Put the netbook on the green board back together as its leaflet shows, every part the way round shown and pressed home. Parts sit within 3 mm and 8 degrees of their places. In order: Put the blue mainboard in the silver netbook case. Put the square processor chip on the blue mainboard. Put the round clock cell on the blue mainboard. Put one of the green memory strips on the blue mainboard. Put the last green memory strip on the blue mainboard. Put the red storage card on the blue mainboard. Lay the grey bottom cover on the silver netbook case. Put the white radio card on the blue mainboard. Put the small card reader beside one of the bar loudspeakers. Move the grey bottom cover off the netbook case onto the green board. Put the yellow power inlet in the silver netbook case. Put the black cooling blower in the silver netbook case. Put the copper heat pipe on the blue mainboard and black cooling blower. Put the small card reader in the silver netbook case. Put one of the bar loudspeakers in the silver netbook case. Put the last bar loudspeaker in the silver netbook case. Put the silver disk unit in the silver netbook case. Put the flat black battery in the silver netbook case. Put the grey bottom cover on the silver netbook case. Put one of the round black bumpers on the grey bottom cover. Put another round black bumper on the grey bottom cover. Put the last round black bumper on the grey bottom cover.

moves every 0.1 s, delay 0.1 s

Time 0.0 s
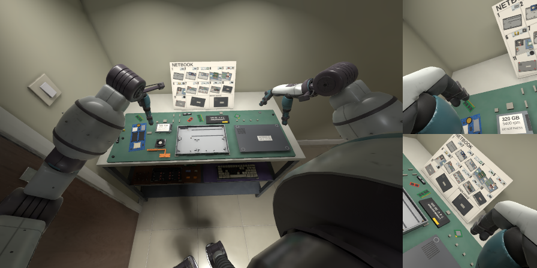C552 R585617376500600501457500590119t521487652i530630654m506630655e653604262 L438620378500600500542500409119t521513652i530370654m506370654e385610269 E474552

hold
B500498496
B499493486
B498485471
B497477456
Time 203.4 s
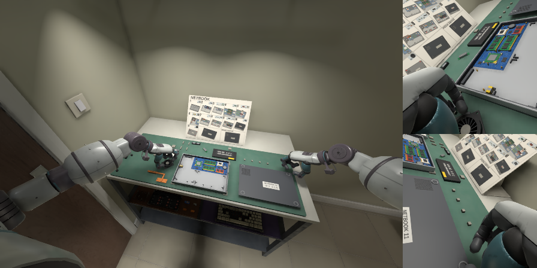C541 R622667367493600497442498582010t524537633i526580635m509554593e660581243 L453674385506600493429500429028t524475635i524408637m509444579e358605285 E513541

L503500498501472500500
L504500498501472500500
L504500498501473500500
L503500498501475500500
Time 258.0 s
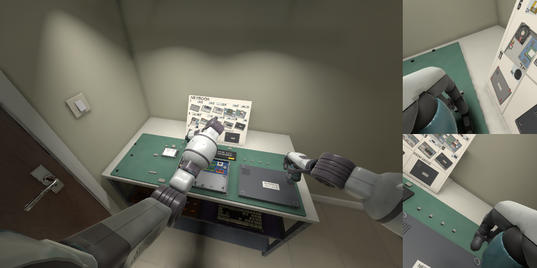C541 R600645347501600507522493597016t524533633i526584636m509554593e665577227 L493676430502597524599502484030t523476639i524407640m508446586e470635309 E513541

L500491500500501500500t501497499m500500499
L500486497500503500500t501496499i501504499m500500498
L501482493500507500500m500500497
L503482488500513500500t500495499i500506498
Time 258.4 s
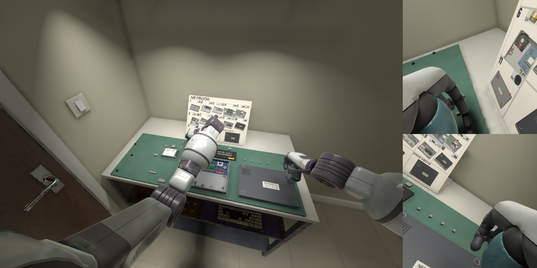C541 R600645347501600507522493597016t524533633i526584636m509554593e665577227 L494672429503597524598502481030t524477638i524407640m508446584e468637308 E513541

L505485482500520500500t500494498m500499497e474519481
L506490477500525500500t500493498i501507498e466522477
L506491476501527499500m500499497e461521476
L507492476501528499500e451514482
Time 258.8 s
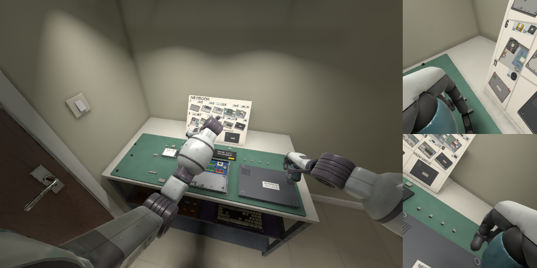C541 R600645347501600507522493597016t524533633i526584636m509554593e665577227 L496666422509597523589502454031t524477638i524407640m508445581e456645299 E513541

L508493475501528499500e440507490
L508495475500528499500e443504490
L507497474500529499500e452504486
L507496475500529499500e458503485
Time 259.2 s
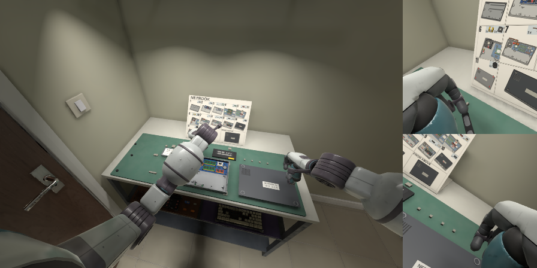C541 R600645347501600507522493597016t524533633i526584636m509554593e665577227 L500663411517597519565503424031t524477638i524407640m508444579e435647295 E513541

L507496475500529498500e459501486
L508498476500528498500e461498488
L508498477500528498500
L507498477500528498500
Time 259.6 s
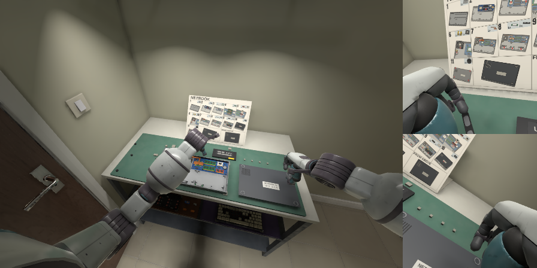C541 R600645348501600507522493597016t524533633i526584636m509554593e665577227 L503662401524596511530504405031t524477638i524407640m508444579e419646290 E513541

L507500476499529498500
L508500476499529498500
L508499476499529498500
L508499476500528498500
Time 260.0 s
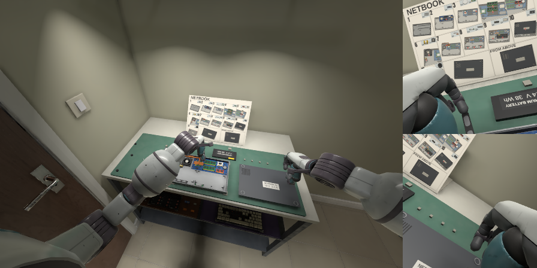C541 R600645348501600507522493597016t524533633i526584636m509554593e665577227 L506661391527596501491503400031t524477638i524407640m508444579e406642289 E513541

L508499477499528498500
L508500477499528498500
L508500478499528498500
L509501477499529498500
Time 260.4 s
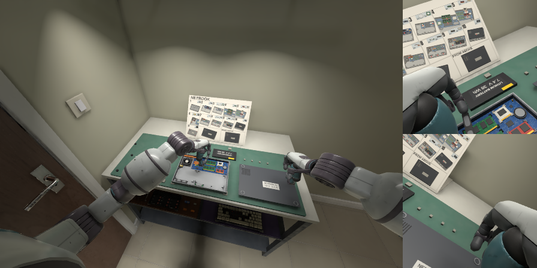C541 R600645348501600507522493597016t524533633i526584636m509554593e665577227 L510661380526596491454504411031t524477638i524407640m508444579e396636292 E513541

L509501477498529498500
L509501477498528498500
L509502477498528498500
L510501477498528498500
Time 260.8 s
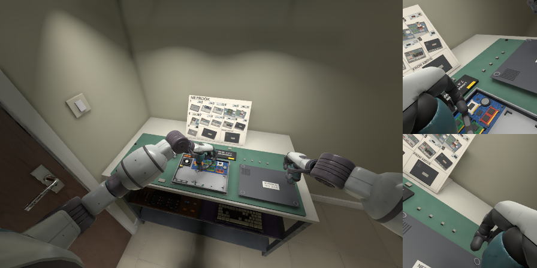C541 R600645348502600507522493597016t524533633i526584636m509554593e665577227 L513662370522596480423504436031t524477638i524407640m508444579e393631297 E513541

L510502477498528499500
L510503477498528499500
L510504477498529499500
L510504476498528499500
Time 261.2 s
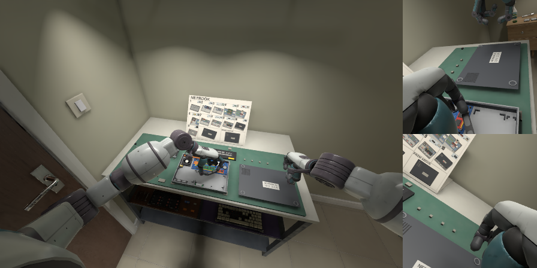C541 R600645348502600507522493597016t524533633i526584636m509554593e665577227 L517663360513595472405505471031t524477638i524407640m508444579e396628303 E513541

L510504476498528500500
L510506477498527500500
L510507480499524500500
L507513485499518500500
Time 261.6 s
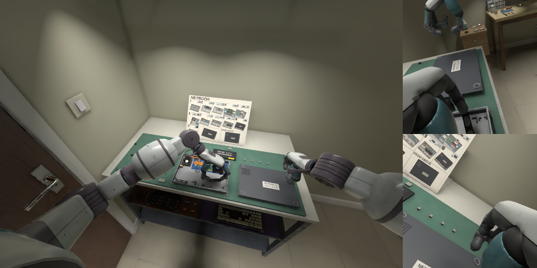C541 R600645348502600507522493597016t524533633i526584636m509554593e665577227 L520665350503595468401506509031t524477638i524407640m508444579e404628308 E513541

L504516490499512500500
L502516495498506500500
R500500500 L501512499
L500507500500501501500
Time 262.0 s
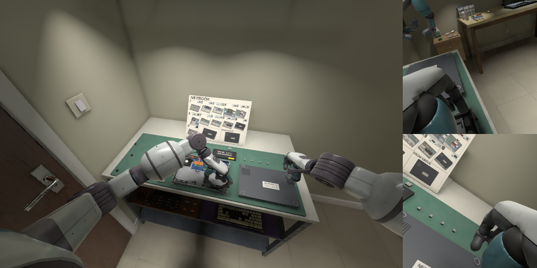C541 R600645348501600507522493597016t524533633i526584636m509554593e665577227 L521671346498594467403506523031t524477638i524407640m508444579e408629309 E513541

hold
hold
hold
hold
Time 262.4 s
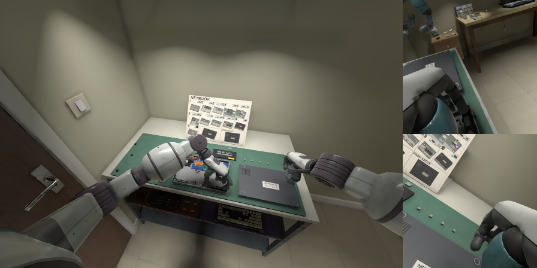C541 R601645348501600507522493597016t524533633i526584636m509554593e665577227 L521672346497594467403505524031t524477638i524407640m508444579e408629309 E513541

hold
L501499501
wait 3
L500501500499499499500
L500503500
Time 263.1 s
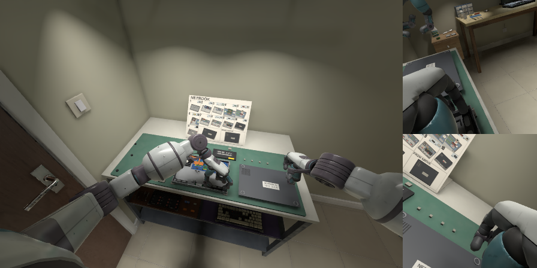C541 R601645348501600507522493597016t524533633i526584636m509554593e665577227 L522672346497594467403506523031t524477638i524407640m508444579e408629309 E513541

L499505500498499500500
L500505500498499500500
L500505500
L500505499
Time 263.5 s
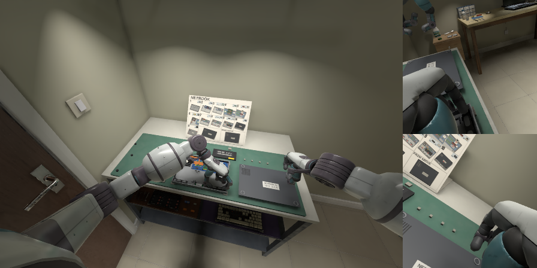C541 R601645348501600507522493597016t524533633i526584636m509554593e665577227 L522674346498594465403507522031t524477638i524407640m508444579e409630308 E513541

L500504500
L500503500
hold
hold
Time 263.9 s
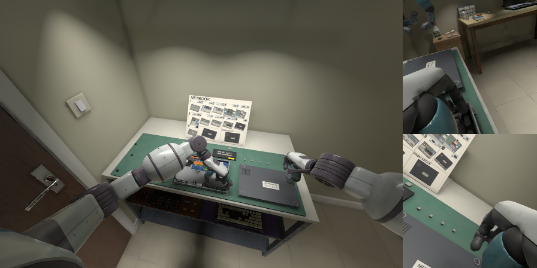C541 R601645348501600507522493597016t524533633i526584636m509554593e665577227 L522674346498594465403506522031t524477638i524407640m508444579e409630308 E513541

L500501500t500496500i501504499
L500499500t500500501i500501500
Lt500501501i500499501
Lt498501502i499499502
L500499500
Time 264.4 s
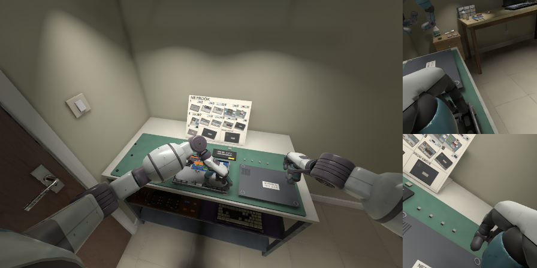C541 R600645348501600507522493597016t524533633i526584636m509554593e665577227 L522674346498594465403506522032t524477639i524406641m508444579e409630308 E513541

L500498500
L500496500t499500501
L500493500t501500501
L500487500t501501501i500499500m500501504
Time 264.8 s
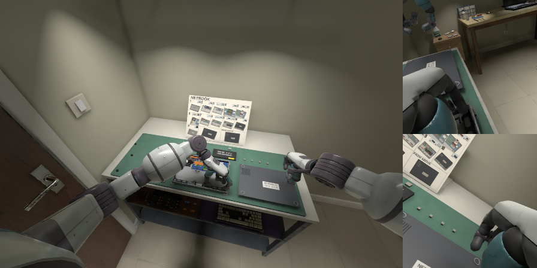C541 R601645348501600507522493597016t524533633i526584636m509554593e665577227 L522673346498594465403506522033t522478640i523406642m508444579e408630309 E513541

L500484500t501502500m500501508
L500488500i500498500m500502509
Lm500500507
Lm500500505
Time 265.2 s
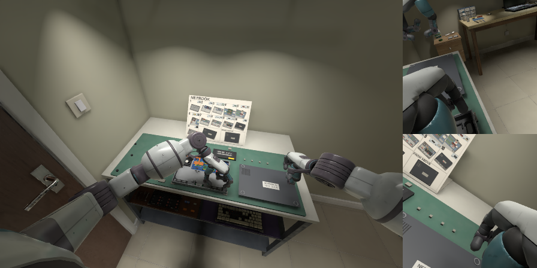C541 R601645348501600507522493597016t524533633i526584636m509554593e665577227 L522668346498594465403506522034t523480641i523404642m508446588e408629310 E513541

L500500500
Lm500500502
L497500502500498500500t499503503i499498503
L492500506500495500500
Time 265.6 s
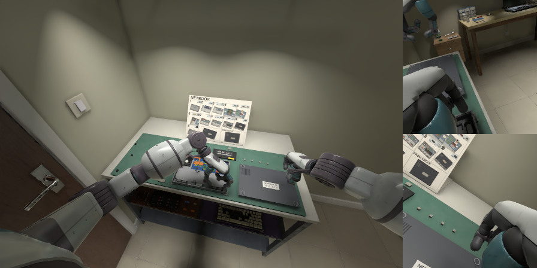C541 R600645348501600507522493597016t524533633i526584636m509554593e665577227 L521668346499594465402506521036t523481641i523403643m508446592e408629309 E513541

L485499513501490500500t499501502
L477499519501486500500t500500501
L469499526502481501500i500500501
L463499532502477501500
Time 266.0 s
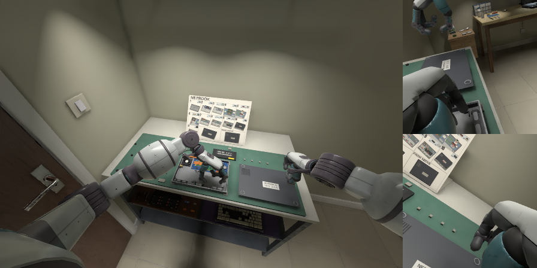C541 R600645348501600507522493597016t524533633i526584636m509554593e665577227 L513668354504594466400505503038t522482644i522402645m508446592e399628306 E513541

L459498535502474502500
L456498537503472502500
L456499537503471502500
L456499538502471502500e467488483
